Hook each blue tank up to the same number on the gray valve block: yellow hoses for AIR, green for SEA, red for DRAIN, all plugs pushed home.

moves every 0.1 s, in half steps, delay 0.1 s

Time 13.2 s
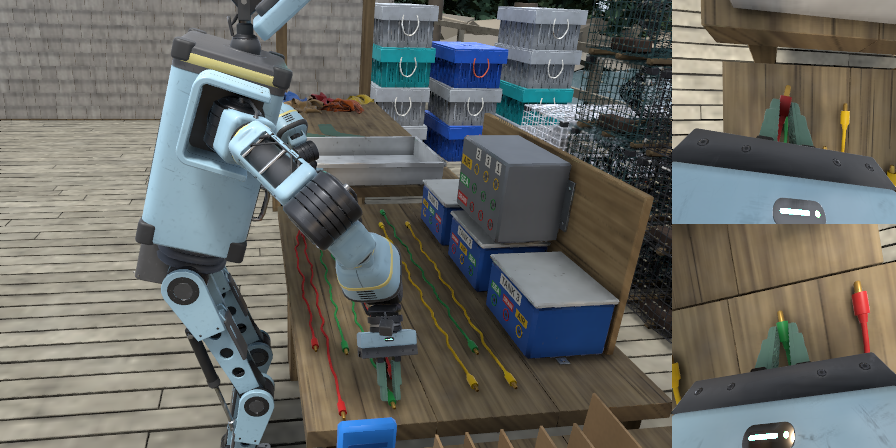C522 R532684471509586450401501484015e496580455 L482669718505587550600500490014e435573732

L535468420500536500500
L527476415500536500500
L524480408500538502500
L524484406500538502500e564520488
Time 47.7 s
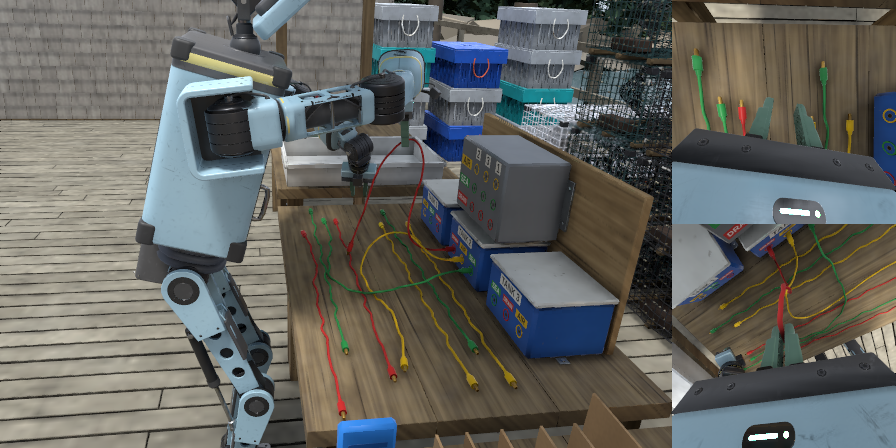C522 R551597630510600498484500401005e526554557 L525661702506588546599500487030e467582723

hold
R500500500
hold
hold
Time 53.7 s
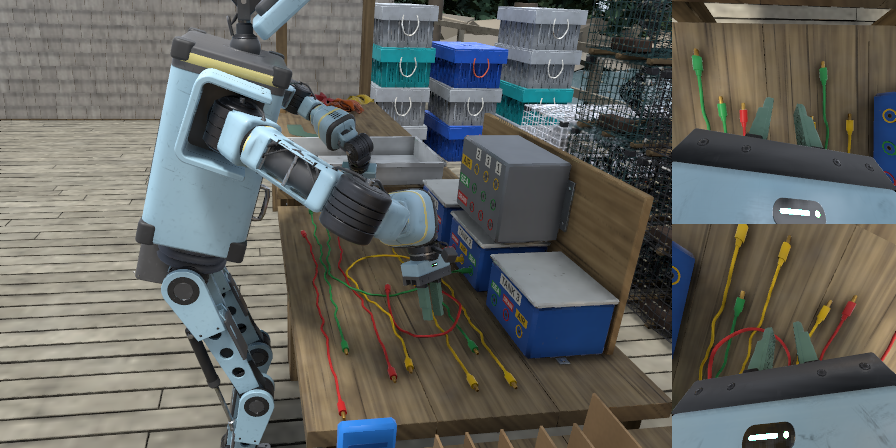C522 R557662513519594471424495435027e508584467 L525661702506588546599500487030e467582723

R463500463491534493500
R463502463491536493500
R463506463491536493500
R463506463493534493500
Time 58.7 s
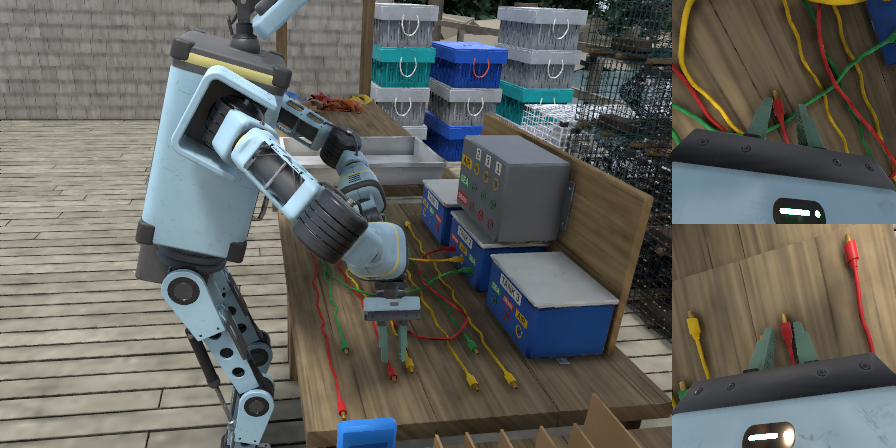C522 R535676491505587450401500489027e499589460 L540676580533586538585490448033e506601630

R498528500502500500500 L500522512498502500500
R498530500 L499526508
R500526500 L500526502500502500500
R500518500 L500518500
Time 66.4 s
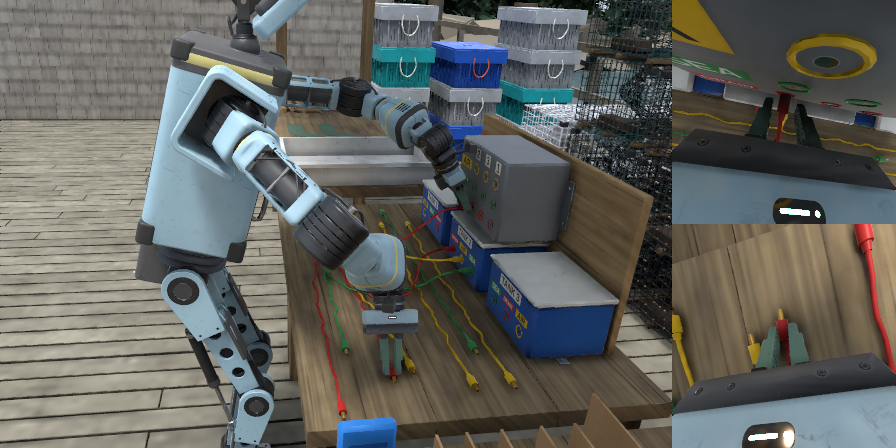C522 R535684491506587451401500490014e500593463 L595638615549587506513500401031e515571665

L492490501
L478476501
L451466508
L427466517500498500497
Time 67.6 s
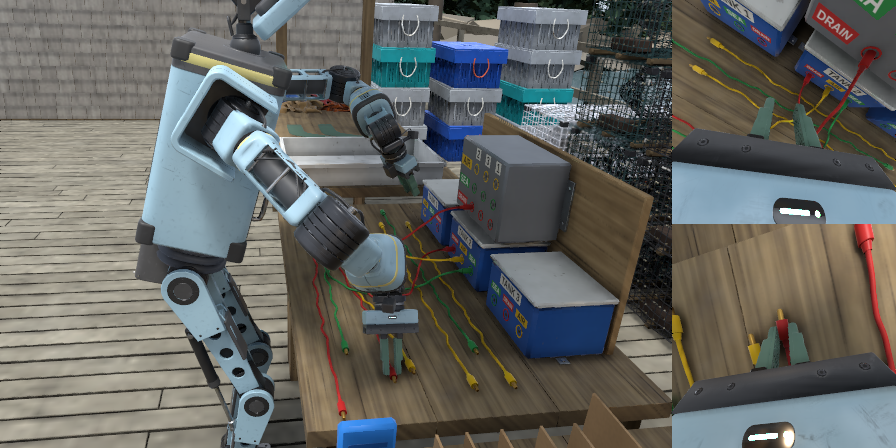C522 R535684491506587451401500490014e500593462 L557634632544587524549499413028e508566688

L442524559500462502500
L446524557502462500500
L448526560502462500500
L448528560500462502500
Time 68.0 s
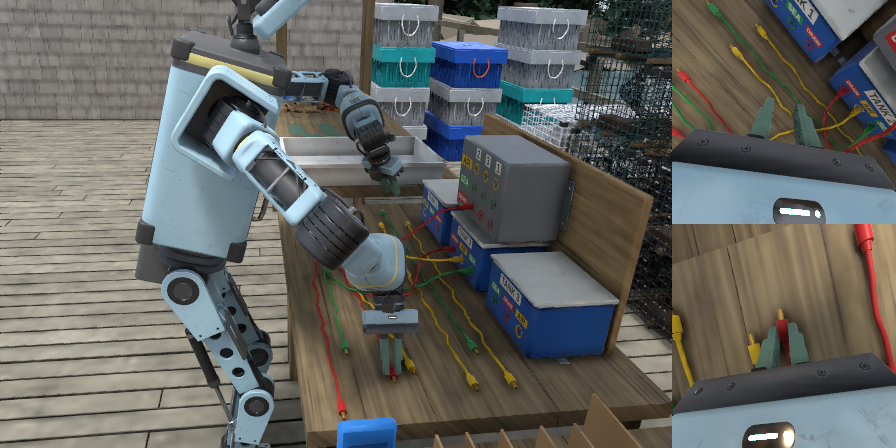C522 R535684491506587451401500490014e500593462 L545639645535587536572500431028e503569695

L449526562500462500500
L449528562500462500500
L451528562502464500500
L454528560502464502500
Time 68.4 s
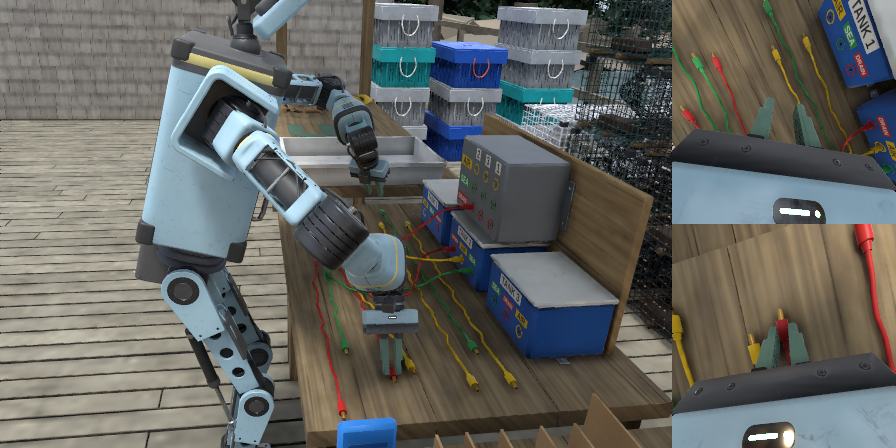C522 R535684491506587451401500490014e500593462 L533645659523587544589499455028e496574703

L453530562500462500500
L452532560500462500500
L454532560500462500500
L456534559500464500500
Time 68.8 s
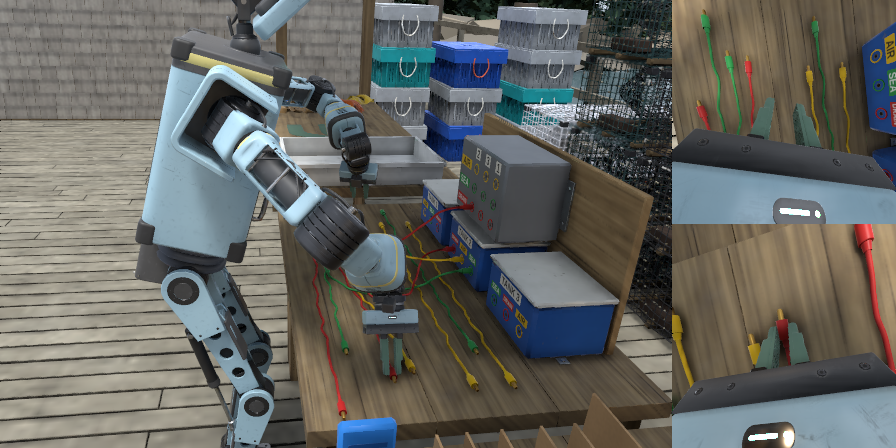C522 R535684491506587451401500490014e500593462 L522652672509587549598500482028e488578711

L454538557500464500500e462508525
L456542555500464500500
L456552557500476500500
L458562555
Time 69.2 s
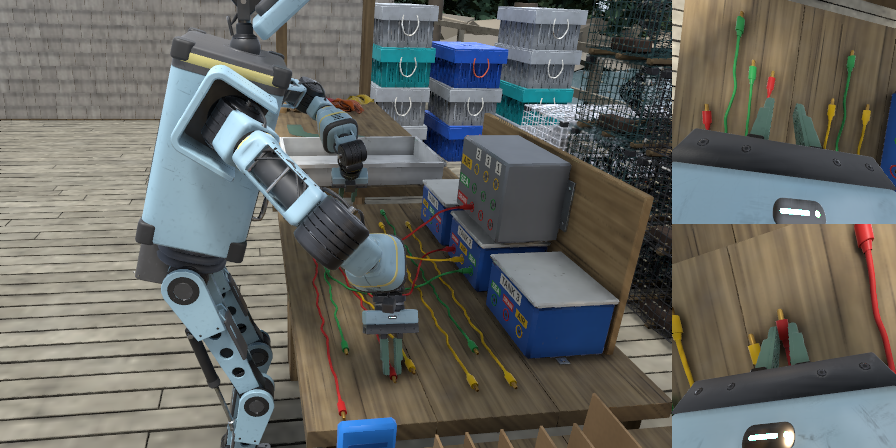C522 R535684491506587451401500490014e500593463 L513661685496587549600500509028e479580717

L468562544
L480556528
L490542513
L497524504
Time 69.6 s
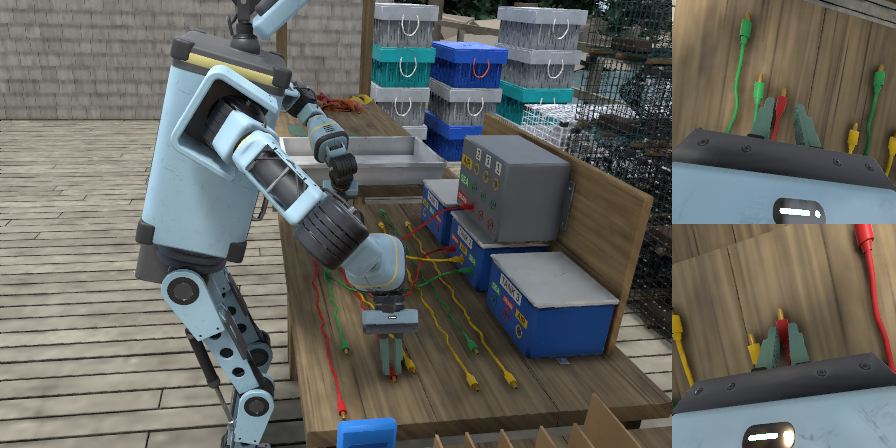C522 R535684491506587451401500490014e500593463 L506674694495587549599500510028e472584720

L500512500
hold
hold
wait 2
L502506500
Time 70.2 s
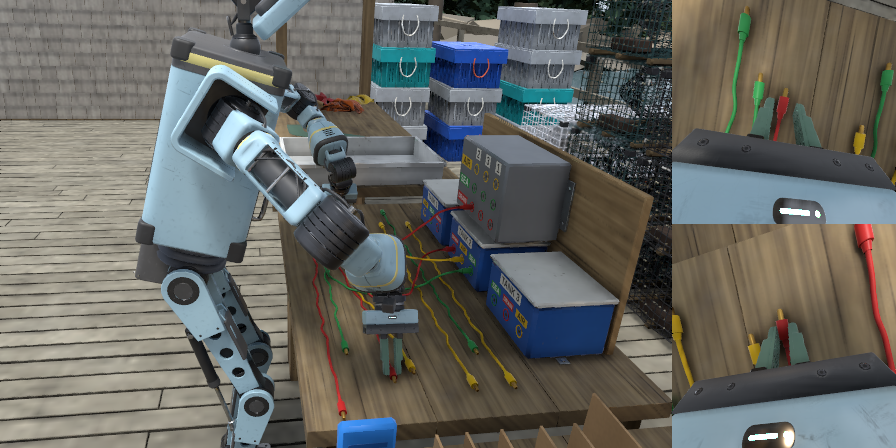C522 R535684491506587451401500490014e500593463 L506676694495587549599500510028e472586720

L502514502
L500522502500502502500
L500526500500504502500
L502528500
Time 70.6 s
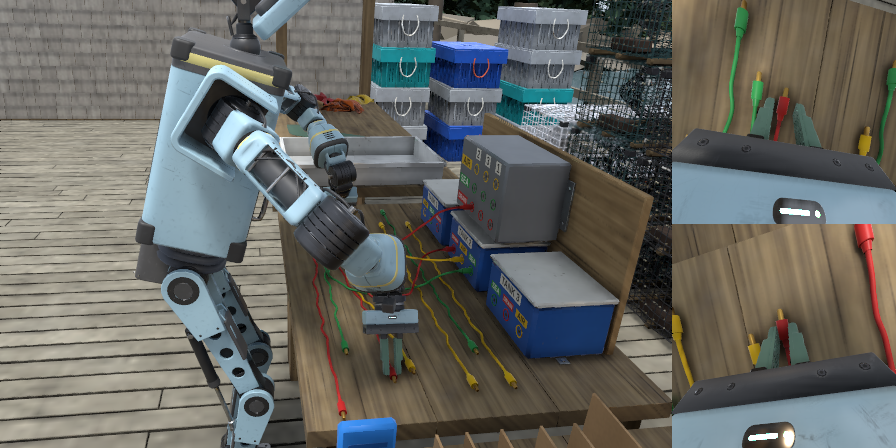C522 R535684491506587451401500490014e500593463 L506680694495587549600500509028e472587719

L502526500
L500520500
L500512500
hold
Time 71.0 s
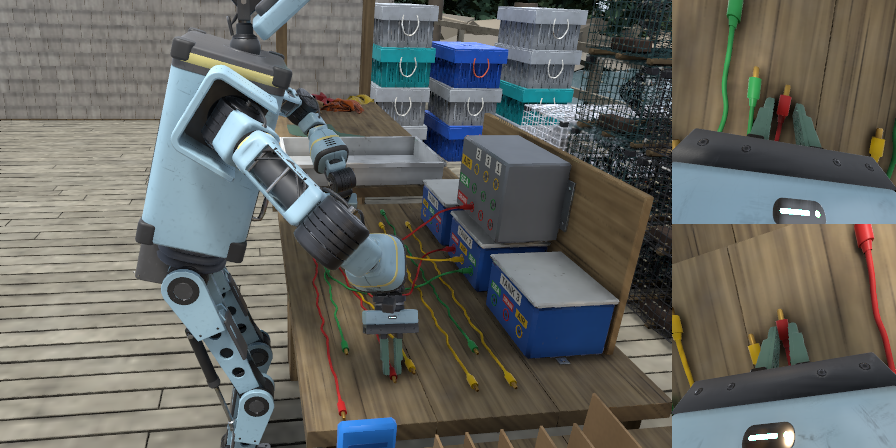C522 R535684491506587451401500490014e500593463 L506685694495587549600500508028e473590718

hold
L500502500500500500472
hold
hold
L500502500
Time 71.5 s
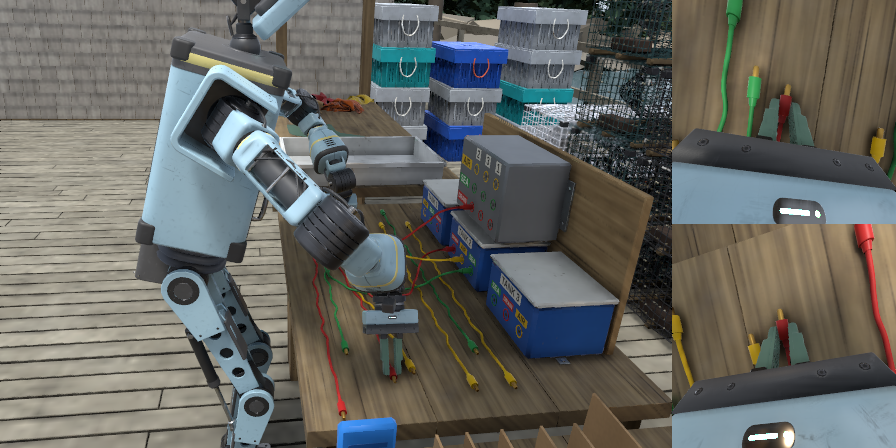C522 R535684491506587451401500490014e500593463 L506685694496587549600500508015e473590717

hold
hold
R500490502 L500488498
R501472504502498500500 L503472496500502500500
R507444511502492500500 L507456493500510500500
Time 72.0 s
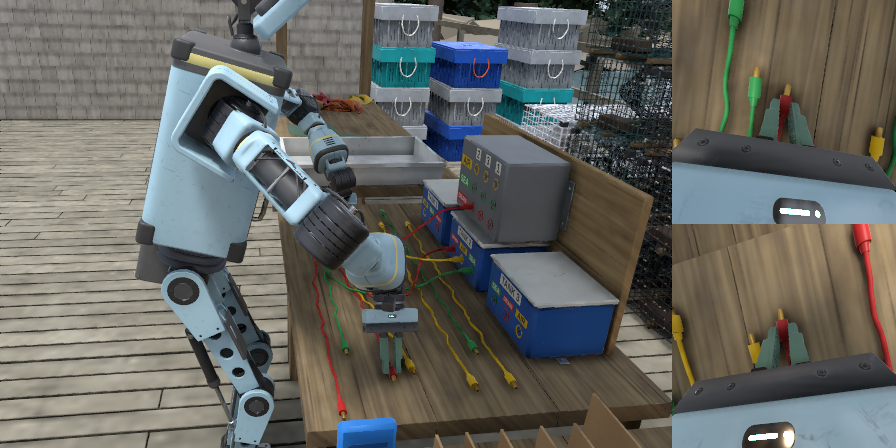C522 R535682491506587451401500489014e499593462 L506683694496587549600500508014e473590718

R510424519500484500500 L509446491500518500500e496468512
R516420528500474500500 L514444488500526500500
R523428537500466502500 L518450484500532502500
R532436547500462502500e521474507 L523452481500534502500
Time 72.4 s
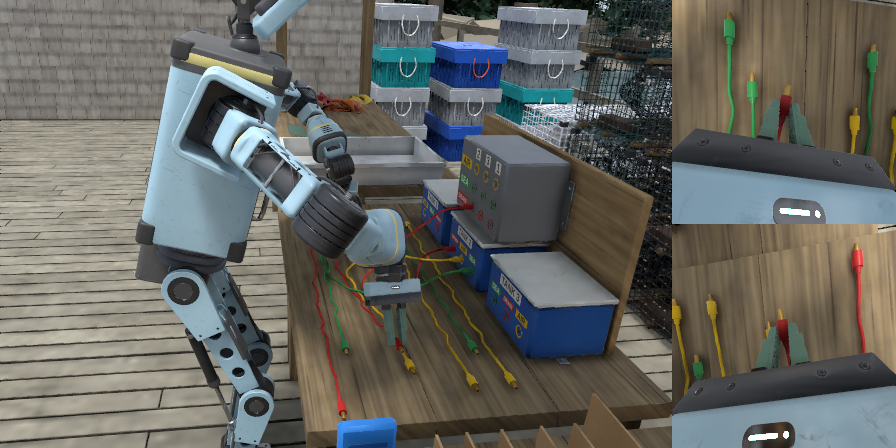C522 R538666496513587453404501474014e499586459 L509671692504587549600500492014e472583720

R537444555500462500500 L529456480500532500500
R540452564500464500500 L533460476500532500500
R541460568500464500500 L536464472500534500500
R537466573500464500500 L540468469500534500500
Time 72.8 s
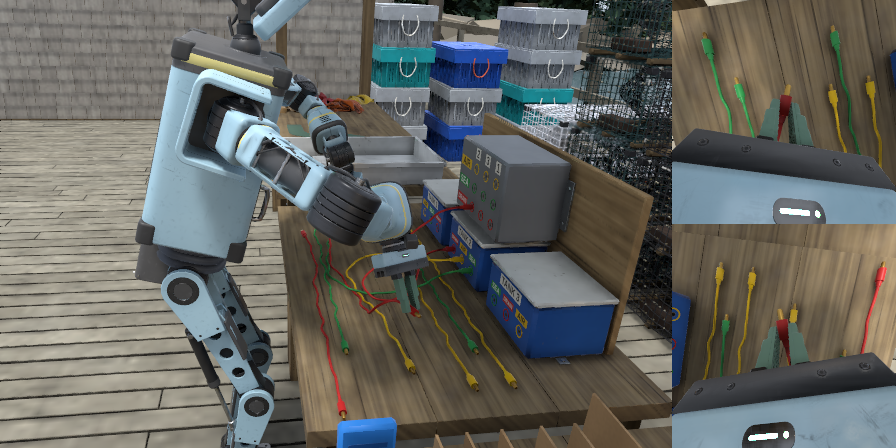C522 R546654509526587458415500447014e504582462 L516662687516587547594501467014e473579721

R530466577500464500500 L542474469500532500500
R526466580500462500500 L545478468500532500500
R522468582502462500500 L547482466500534500500e524484487
R518472581502464500500 L549488468500534500500e524484485
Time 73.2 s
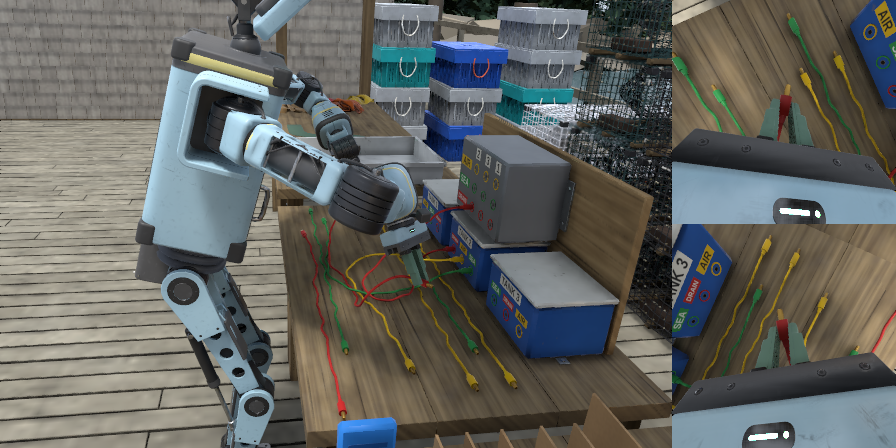C522 R552646526537587467434500425014e512581470 L525656680527587541583501444014e477576719

R513472584500464500500 L553492469498534500500
R511472584500462500500 L550500470498532500500
R509472584502462500500 L550504470500532500500
R509474584502464502500 L550510472500532500500
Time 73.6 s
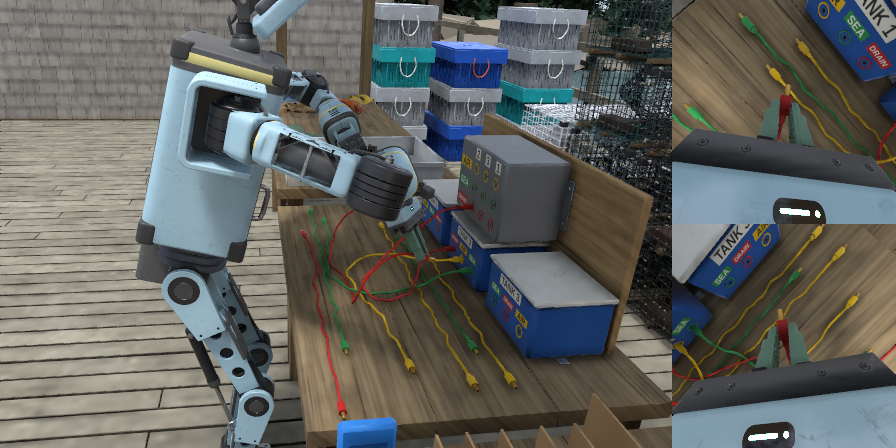C522 R555639545545587479458500409014e520579480 L536655673536587533566501425014e482574716

R511474584500464502500 L552516477500534500500
R517476585500464500500 L549522482500534500500
R523478586500462500500 L549528482498532500500
R534484581502462500500 L546532484498532500500
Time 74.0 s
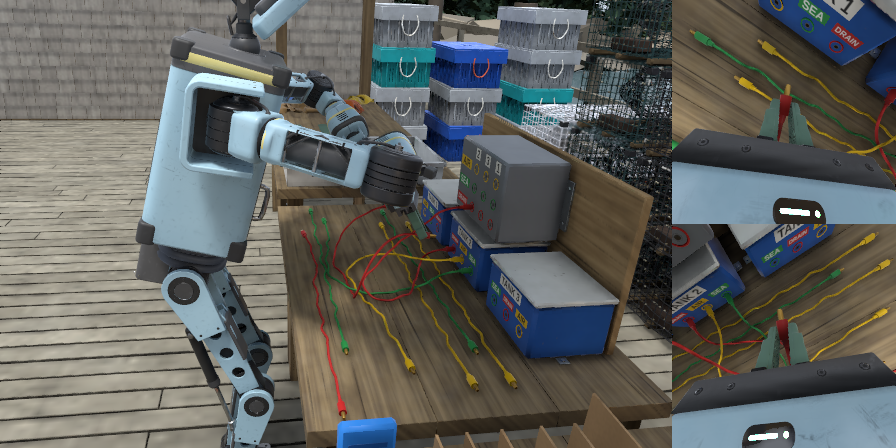C522 R558634564548587492485500401014e526576490 L548659668543587522544501410014e486574713

R547488571502464500500 L544532486500534500500
R565498557500470500500 L544534490500534498500
R581508543500476500500 L546534490500530500500e521506481
R589514530 L557538493500520500500e532510468
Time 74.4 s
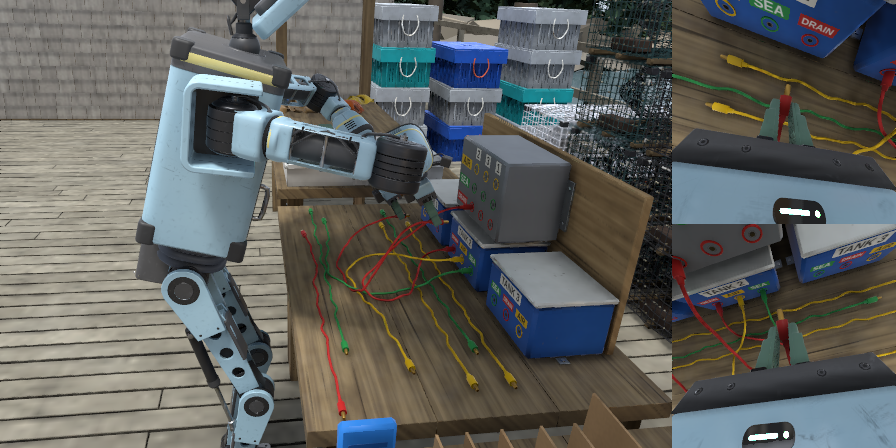C522 R570632578548587505510500401014e530574500 L558667665548587511521501402014e489577709

R592516522502496498500 L570538493
R581514515 L563530498
R565510511 L554518501498500500500
R546506506 L538510503
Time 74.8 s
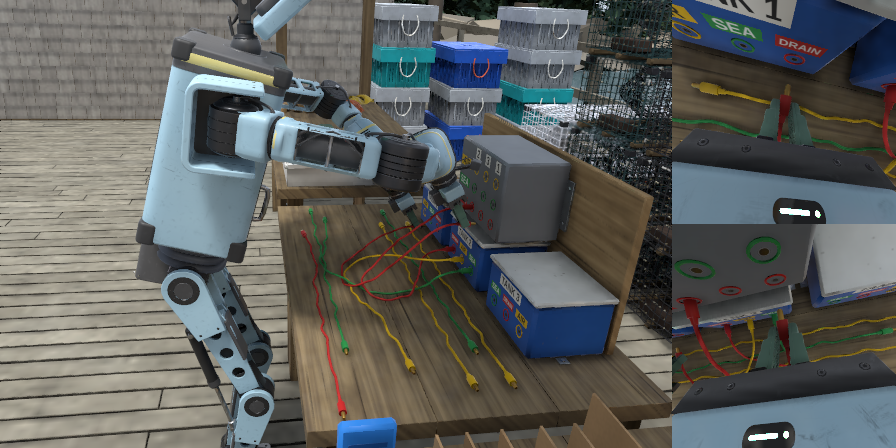C522 R588635583548587507514500401014e532575508 L572674664548587507514501401014e497580701

R526504501 L522506503500500500500
R510502501 L510502501
hold
hold
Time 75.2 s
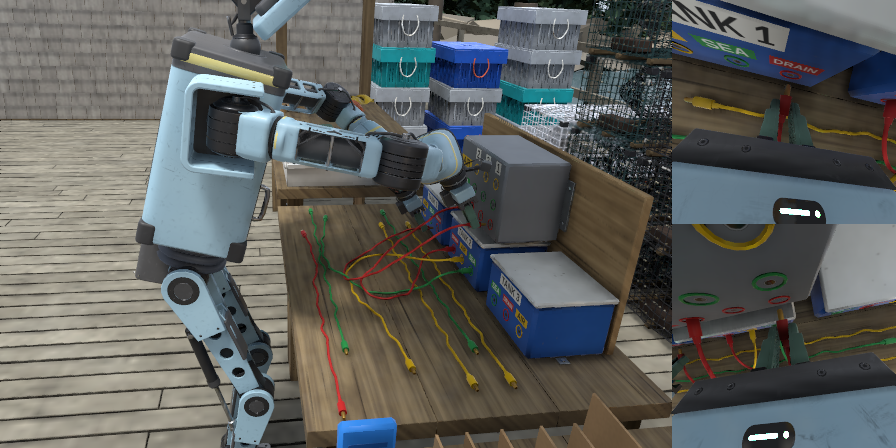C522 R593636584549587507514501401014e532576512 L576675664548587507514500401014e499581697

R500500498
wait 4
R506500499 L506500501
R512500500 L512500502500502502500
R514500502500502500500 L512500502
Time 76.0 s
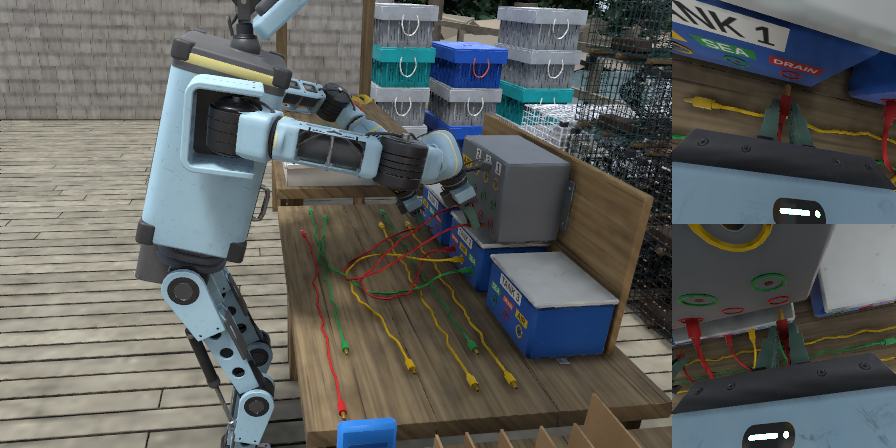C522 R594636584549587507514500401014e532576512 L577675664548587507514500401014e500581697

R514500502 L514500502
R514498502 L514500502
R514498502 L514500502
R514500502 L512500502
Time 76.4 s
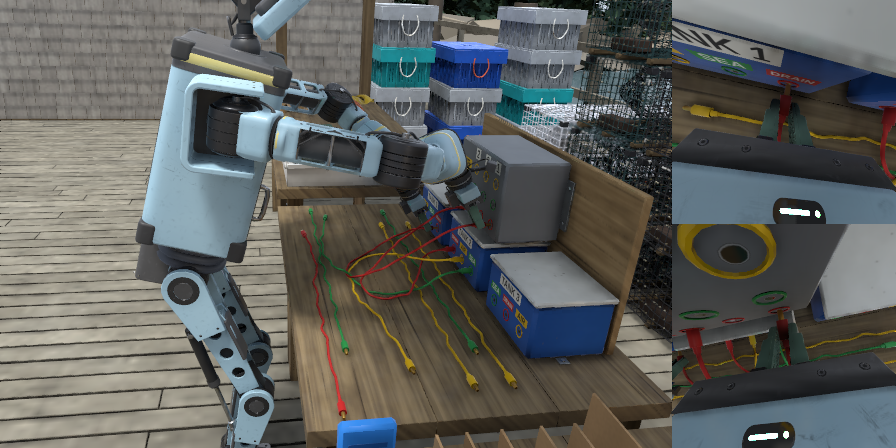C522 R597636584549587507513500401014e532576514 L580675665548588507513500401014e501582695

R516500502 L512500502
R520500503 L518500502
R526500503 L524498503
R528500504 L530498504
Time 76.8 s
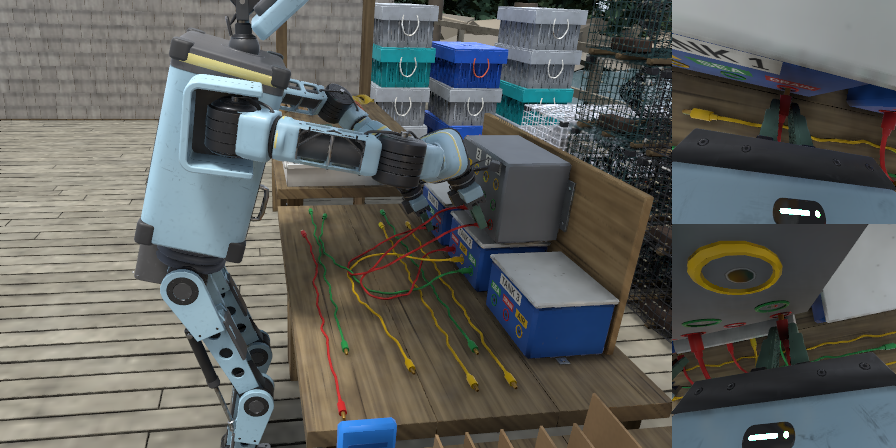C522 R599636584548588507513500401014e533576516 L581676665547588507513500401014e502582694

R534500502 L534498504
R544500504 L540498505
R550500505 L548498506
R544500504
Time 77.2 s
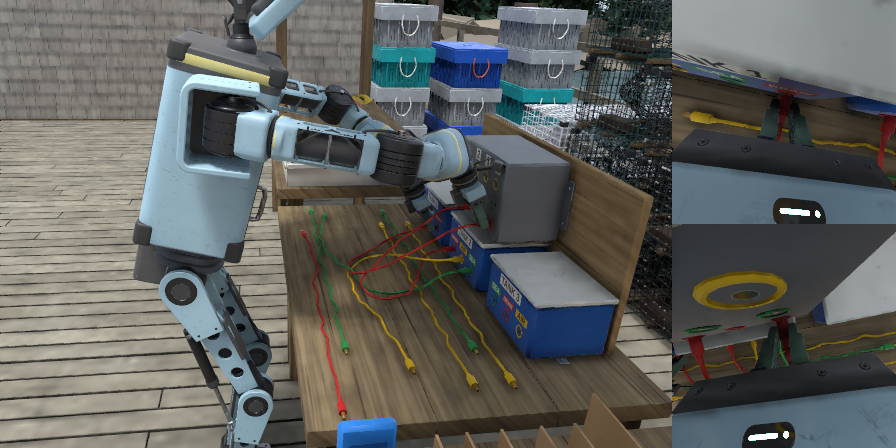C522 R600636585546589506513500401014e533577519 L582676665545589507514501401014e503583691

L542498505
L538500505
hold
R542498503
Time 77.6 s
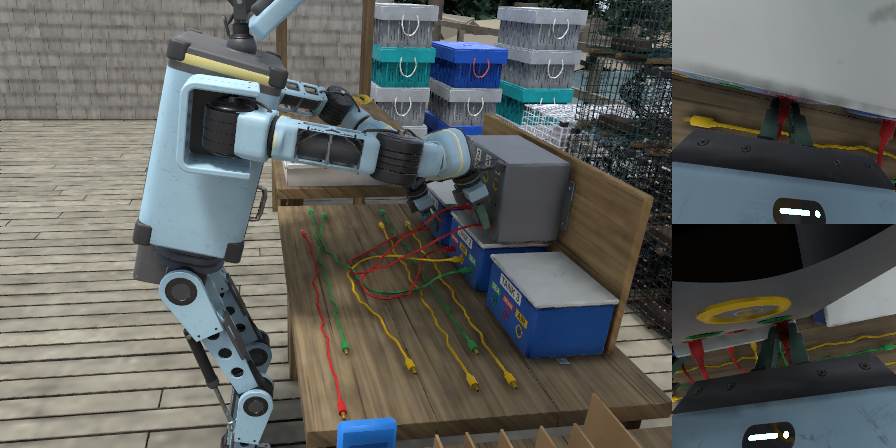C522 R601636585545589506513500401014e533577520 L584675665545589507514501401014e504583690

hold
R538498503 L534498504
R526498503 L522498503
R512498502 L510498501
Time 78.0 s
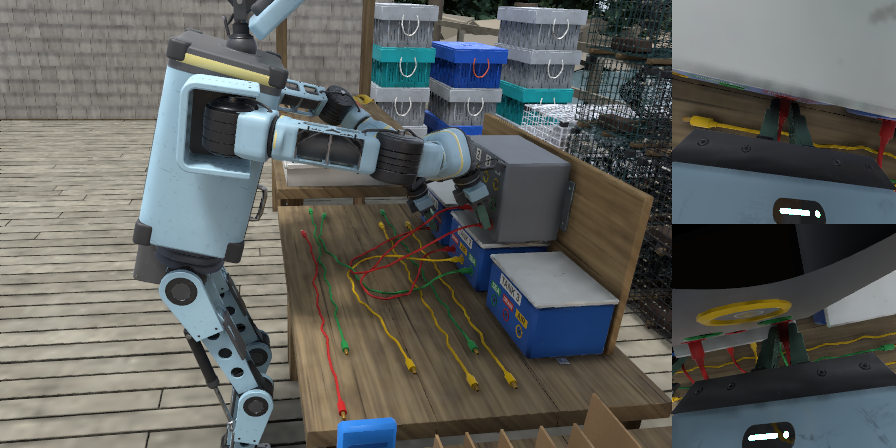C522 R601636585545589506513500401014e533577520 L584675665545589507513501401014e504583690

R502498500 L502498500
R496498499 L498498500
R496498499 L496498499
hold
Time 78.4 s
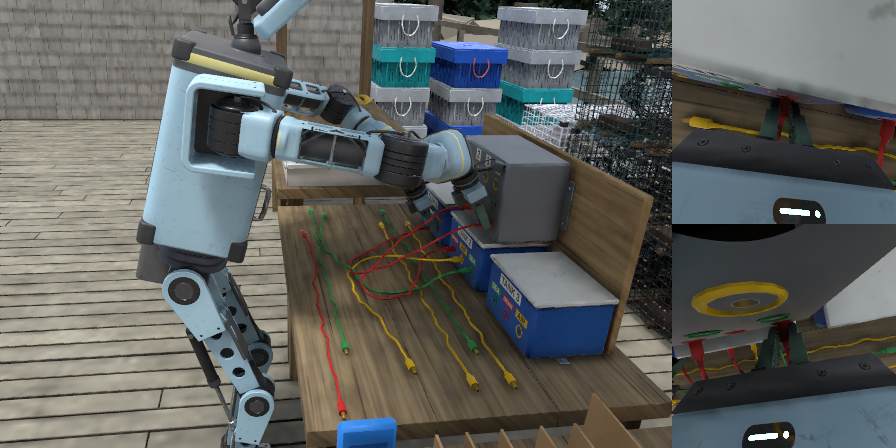C522 R601636585548587507513500401014e533576517 L584675665547588507513500401014e503582693

hold
R494498499500500500516 L496498499500500500516
hold
hold
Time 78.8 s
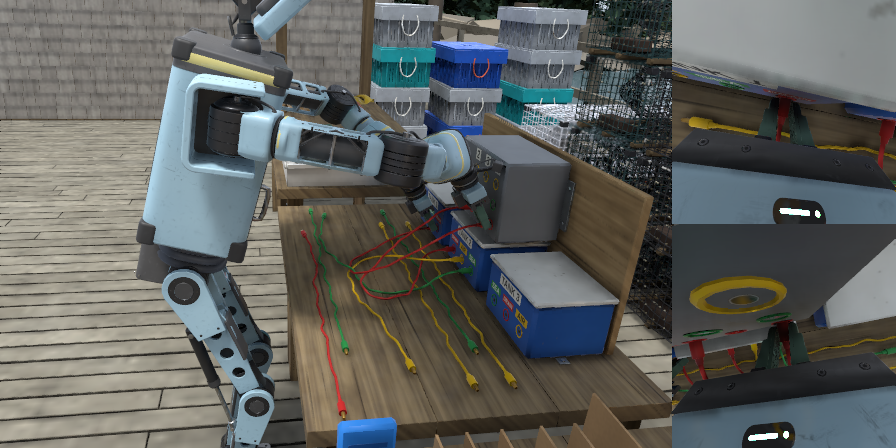C522 R601636585549587507513501401021e533576516 L584676665548588507513500401024e502582693

hold
R500498500 L500498500
R492488499 L492488499
R481474493 L478474497
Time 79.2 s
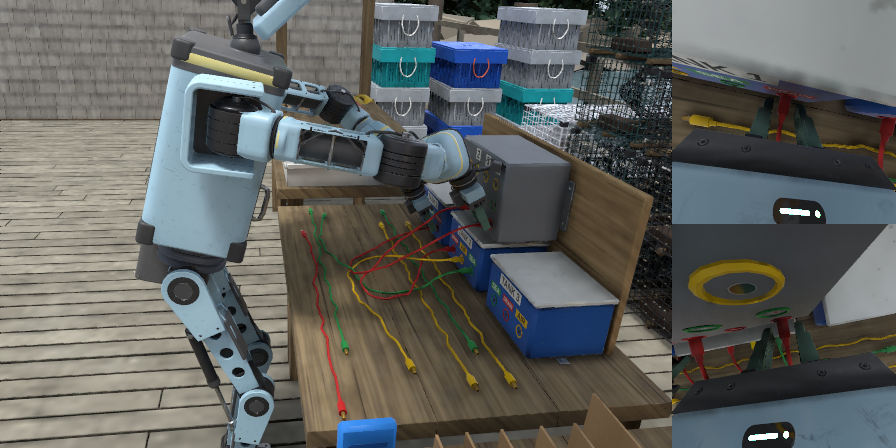C522 R600636585549587507513500401030e533576516 L583675665547588507513500401030e502582693

R456466478 L454460496
R435464459500500500497 L432454493500498500497e469460548
R424476446500502500500 L428462495500486500497
R422492437500506500500 L434474497500474500500
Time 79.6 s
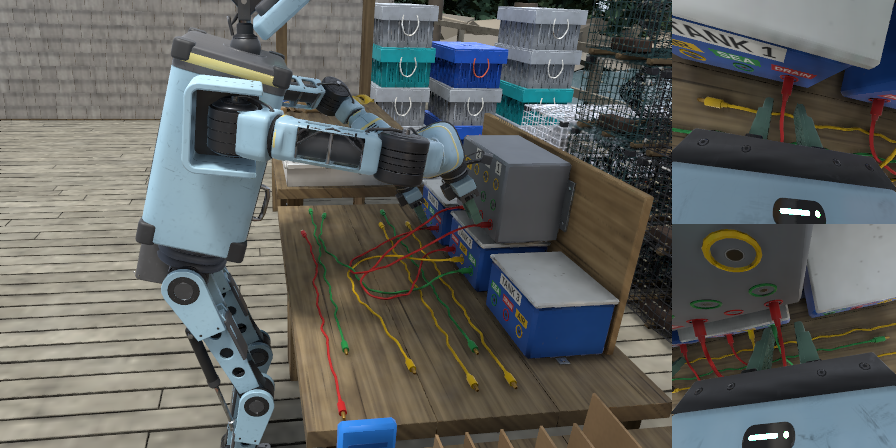C522 R591629580549587507513500401027e532572506 L574668664548588507514500401027e498576701

R426506432500518502500 L440486498500466500500
R430510430500532502500 L445486501502464500500
R435514427498536502500e482500453 L445488501502464500500
R440518421498538500500 L443490501500464500500
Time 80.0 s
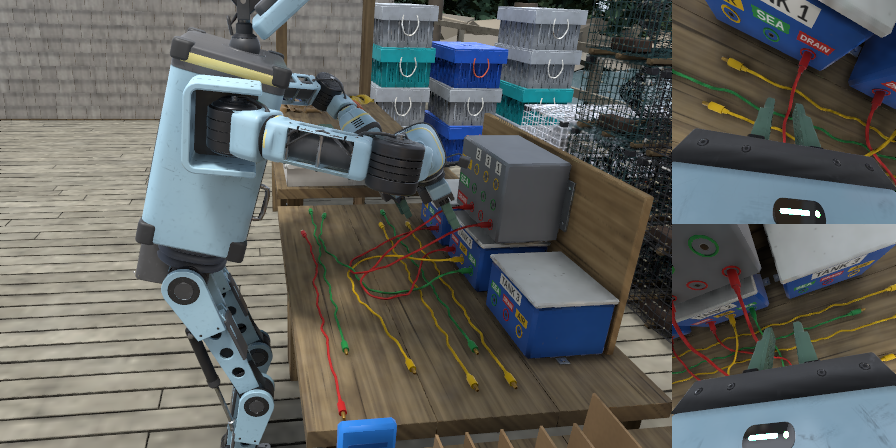C522 R574629565550587500500501400027e527572491 L560663664545587518537501407027e494575706

R442520418500538500500 L441492500500462500500
R444520418500538500500 L443490501500462500500
R446524418498538502500 L441492500500462500500e500502498
R448524419498536502500 L439494502500462500500
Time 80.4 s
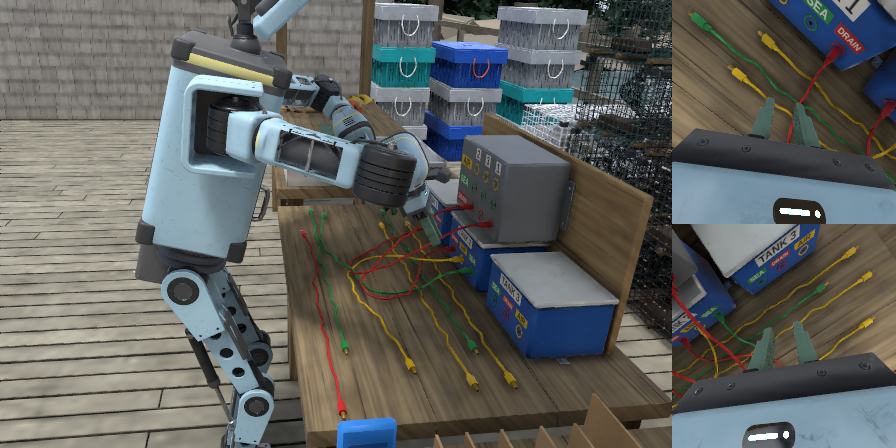C522 R562633548548587486471501404027e521574480 L547661664538587530562500421027e492576707

R450524417500536500500 L441496502502464500500
R451526415500538500500 L439498502502464500500
R450524417498538500500 L441496502500462500500
R450524417498536500500 L439498504500462500500
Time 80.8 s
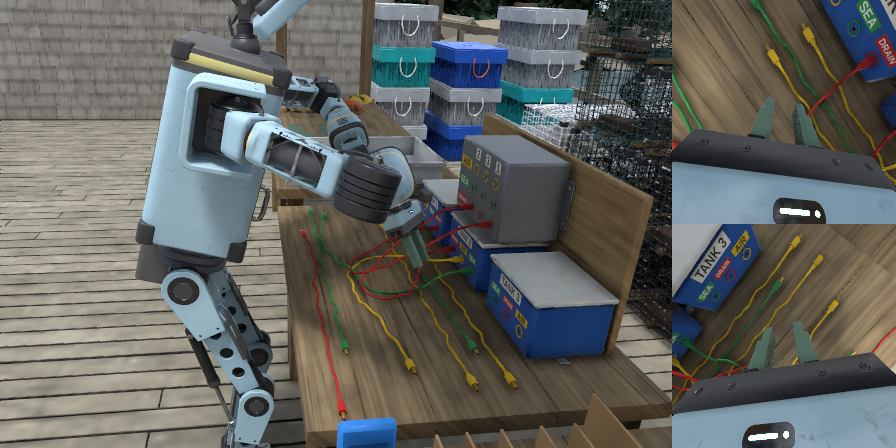C522 R551639529542587473446500416027e513576469 L533660665529587541581501442027e492578707

R452526417500536502500 L439500504500464500500
R454526417500536502500 L439500504500464502500
R454526417498536500500 L441500506500462500500
R452528419498536500500 L441502506502462500500
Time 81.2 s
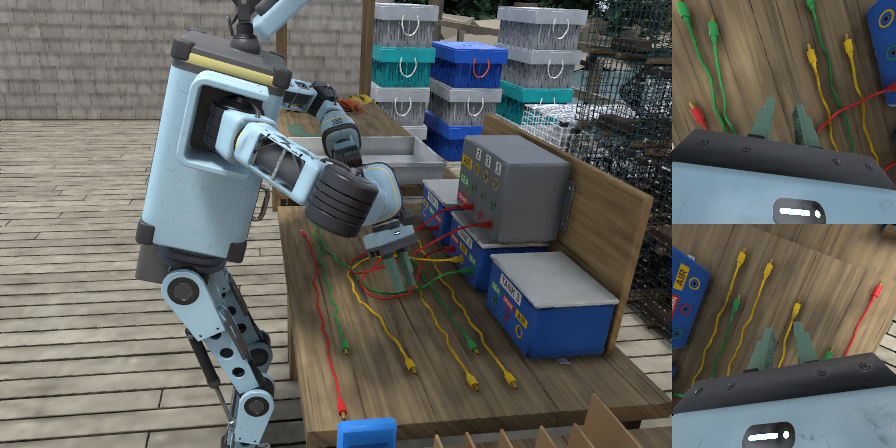C522 R540645510532587463424500435027e501578459 L520659666516587547594501467027e490582708

R452530421500536500500 L441504506502464500500
R452532419500538500500 L439506506500462500500
R452532421498538500500 L439506506500462500500
R450534423498536500500 L441510504500464500500e485512508
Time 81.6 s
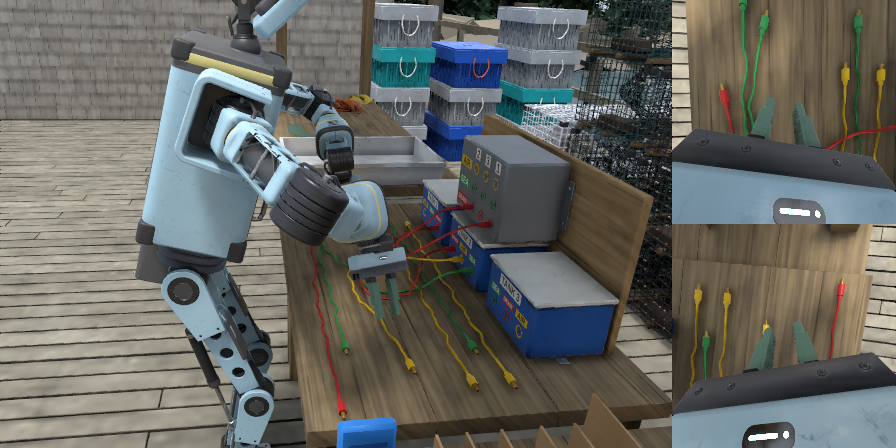C522 R530652492520587455409500459027e489577451 L506660667502587550600500496027e486586710

R449538425500530500500 L443514505500464500500
R449544425500524500500 L441520502500464500500
R451550429500514500500 L437530502500474500500
R454552437 L435542502500484500500
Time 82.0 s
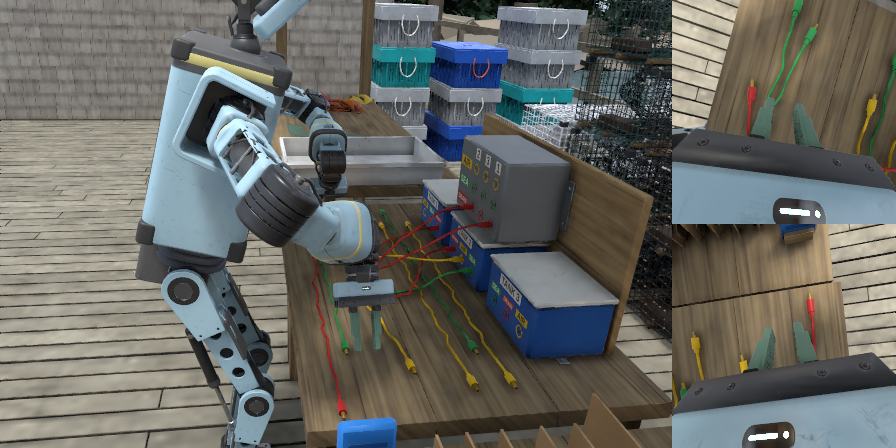C522 R518661475509587451402500481027e477575445 L493663668488587548597500524027e482589712

R460552454 L445548501500492500500
R468548470 L460548501
R480534485 L476538499
R491522495 L488524498
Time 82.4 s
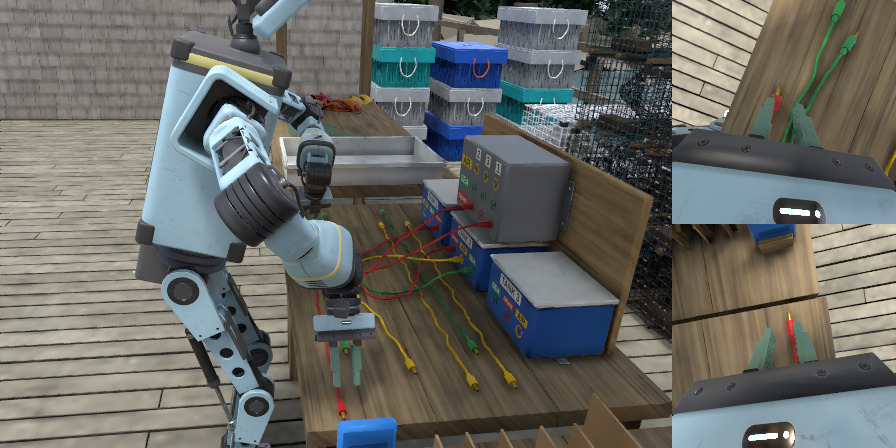C522 R510672464508587451401499483027e471574443 L481673668484587547595500531027e477596713

L494512499
hold
R500500502
hold
